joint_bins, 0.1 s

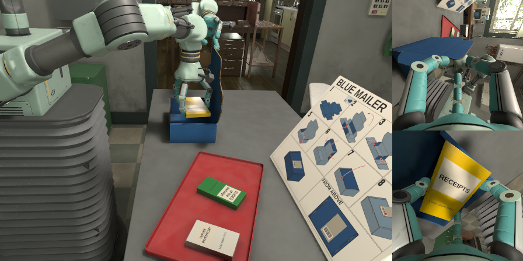R joints 117 12 -114 81 -89 94 23, 536 -44 948, 0 -1 -100, -99 -15 1, 96, tips 0 -63 146, 46 27 147, -45 26 147. L joints 106 33 -98 46 -46 98 -76, 630 143 1122, 1 -93 -38, 49 -33 81, 38, tips 0 27 147, 23 -14 146, -23 -13 147. Torso joints 247. Base. Camera 478 -897 1308, 9 88 -47, 100 -8 4

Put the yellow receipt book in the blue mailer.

128 126 128 126 128 129 131 145 128 128 128 129 128 128 127 128 127 128 128 128 128 128 128 128 69 128 128 128 128 128 128 128 128 128 128 128 128 128
